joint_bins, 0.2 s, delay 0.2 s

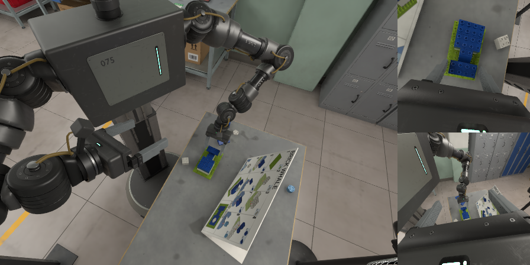R joints 60 46 -31 140 -55 25 -99, 338 -80 1328, -19 93 -31, 94 26 22, 110. L joints 50 58 -116 126 -11 -38 -126, 278 227 863, 19 -40 -90, -90 -44 0, 73. Torso joints 893. Base. Camera 620 -146 1715, -45 36 -82, 60 80 3

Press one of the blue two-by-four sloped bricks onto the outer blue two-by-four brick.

128 128 128 128 128 128 128 255 123 137 131 138 138 115 136 180 128 128 128 128
